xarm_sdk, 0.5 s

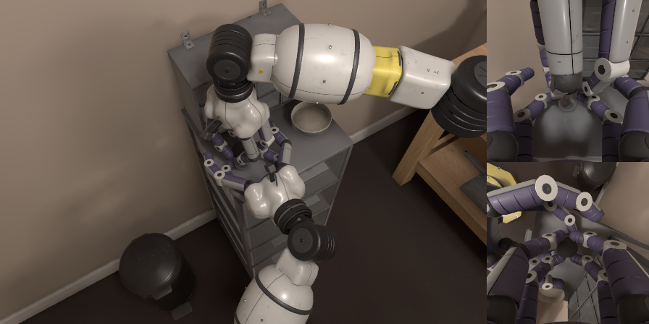R 820 119 76, 0 1 -100, 93 37 0, 7, tips 31 -16 233, 29 17 233, -29 16 232, -29 -19 233. L 821 118 62, 98 -1 -20, -1 -100 0, 166, tips 29 100 235, 29 -91 236, -29 -34 233, -29 32 232. Camera 314 339 915, 47 -21 -86, -50 -87 -6
right.set_servo_cartesian([819.8, 119.4, 75.6, 179.8, -0.4, 112.0])
right.set_gripper_position(31)
right.move_thumb(31.0, -16.4, 232.7)
right.move_index(29.5, 16.5, 232.9)
right.move_middle(-29.5, 16.3, 232.2)
right.move_ring(-29.5, -18.7, 232.7)
left.set_servo_cartesian([821.4, 118.1, 61.7, -179.5, -78.4, -0.9])
left.set_gripper_position(698)
left.move_thumb(29.5, 100.4, 235.3)
left.move_index(29.5, -90.7, 235.7)
left.move_middle(-29.5, -34.1, 233.0)
left.move_ring(-29.5, 32.4, 232.2)

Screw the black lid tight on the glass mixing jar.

right.set_servo_cartesian([819.9, 119.6, 76.9, 179.7, -0.4, 112.0])
right.set_gripper_position(1)
right.move_thumb(29.4, 3.4, 224.4)
right.move_index(29.5, -13.2, 219.6)
right.move_middle(-29.5, -10.5, 220.4)
right.move_ring(-29.5, 11.2, 220.2)
left.set_servo_cartesian([821.4, 118.4, 60.7, -179.4, -78.4, -0.9])
left.set_gripper_position(699)
left.move_index(29.5, -91.2, 235.6)
left.move_middle(-29.5, -19.4, 228.3)
left.move_ring(-29.5, 18.5, 227.7)
